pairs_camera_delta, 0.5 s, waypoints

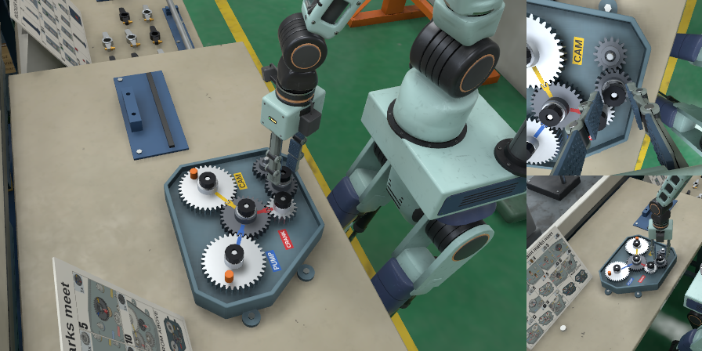R 39 -16 980, -7 65 76, 71 -50 49, 39. Base. Camera 828, 7 -65 -75

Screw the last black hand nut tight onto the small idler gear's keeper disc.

rotation rx=-0.1 ry=-0.1 rz=+0.0 grip=-20
